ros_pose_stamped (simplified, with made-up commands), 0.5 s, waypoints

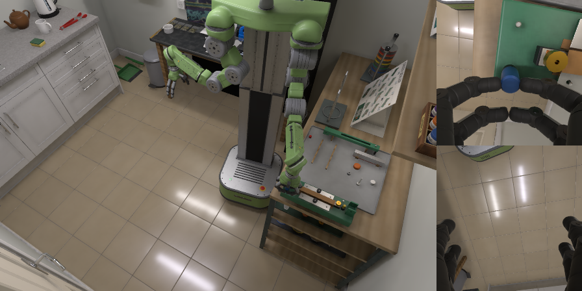R 22 -514 143, 0 0 -100, 95 -31 0, 126, tips 18 -74 147, 18 74 147, -18 74 147, -18 -74 147. L 487 280 75, 0 0 -100, 4 100 0, 17, tips 19 17 131, 18 -16 131, -18 -8 127, -18 8 127. Base. Camera 1246 241 1341, -57 -24 -79, -34 94 -4
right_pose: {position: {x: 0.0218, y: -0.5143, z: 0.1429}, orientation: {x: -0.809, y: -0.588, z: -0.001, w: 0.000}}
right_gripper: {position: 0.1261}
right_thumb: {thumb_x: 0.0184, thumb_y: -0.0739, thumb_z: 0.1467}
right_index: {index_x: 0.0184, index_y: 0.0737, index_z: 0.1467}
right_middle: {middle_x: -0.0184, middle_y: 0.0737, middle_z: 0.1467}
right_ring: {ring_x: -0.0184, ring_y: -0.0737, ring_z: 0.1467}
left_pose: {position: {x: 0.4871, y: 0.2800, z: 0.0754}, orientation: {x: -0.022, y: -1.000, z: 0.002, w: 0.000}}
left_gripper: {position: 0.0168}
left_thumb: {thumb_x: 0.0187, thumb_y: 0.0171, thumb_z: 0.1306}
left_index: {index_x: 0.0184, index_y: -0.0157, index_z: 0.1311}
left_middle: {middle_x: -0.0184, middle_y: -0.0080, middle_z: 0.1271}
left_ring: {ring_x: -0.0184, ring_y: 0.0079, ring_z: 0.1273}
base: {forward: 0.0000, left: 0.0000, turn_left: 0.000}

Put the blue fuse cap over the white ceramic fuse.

right_pose: {position: {x: 0.0216, y: -0.5136, z: 0.1433}, orientation: {x: -0.808, y: -0.589, z: -0.003, w: 0.000}}
right_ring: {ring_x: -0.0184, ring_y: -0.0736, ring_z: 0.1467}
left_pose: {position: {x: 0.4867, y: 0.2798, z: 0.0752}, orientation: {x: -0.022, y: -1.000, z: 0.001, w: 0.001}}
left_gripper: {position: 0.0213}
left_thumb: {thumb_x: 0.0187, thumb_y: 0.0191, thumb_z: 0.1306}
left_index: {index_x: 0.0184, index_y: -0.0181, index_z: 0.1309}
left_middle: {middle_x: -0.0184, middle_y: -0.0108, middle_z: 0.1272}
left_ring: {ring_x: -0.0184, ring_y: 0.0105, ring_z: 0.1274}
base: {forward: -0.0001, left: 0.0003, turn_left: 0.000}
